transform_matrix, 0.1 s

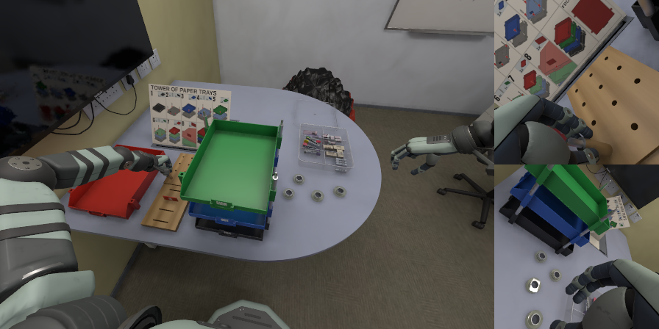R 548 -351 307, 0 -1 -100, 39 92 -1, 31, tips 13 17 104, 20 61 105, 5 61 105, -9 34 55. L 579 447 72, 1 0 -100, -99 -11 -1, 10, tips 13 -26 104, 20 -48 106, 5 -49 105, -8 -34 55. Base. Camera 132 15 706, 65 12 -75, 19 -98 0
right matrix: -0.920 0.393 0.000 0.548 0.393 0.920 -0.009 -0.351 -0.004 -0.008 -1.000 0.307; gripper: 0.031; thumb: 0.013 0.017 0.104; index: 0.020 0.061 0.105; middle: 0.005 0.061 0.105; ring: -0.009 0.034 0.055
left matrix: 0.109 -0.994 0.010 0.579 -0.994 -0.109 -0.001 0.447 0.003 -0.010 -1.000 0.072; gripper: 0.010; thumb: 0.013 -0.026 0.104; index: 0.020 -0.048 0.106; middle: 0.005 -0.049 0.105; ring: -0.008 -0.034 0.055
base: 0.000 0.000 0.000

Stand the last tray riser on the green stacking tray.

right matrix: -0.920 0.393 0.000 0.548 0.393 0.920 -0.008 -0.350 -0.003 -0.007 -1.000 0.307; thumb: 0.013 0.018 0.104
left matrix: 0.108 -0.994 0.010 0.579 -0.994 -0.108 -0.002 0.447 0.003 -0.010 -1.000 0.073; gripper: 0.006; thumb: 0.013 -0.029 0.104; index: 0.020 -0.047 0.106; middle: 0.005 -0.047 0.105
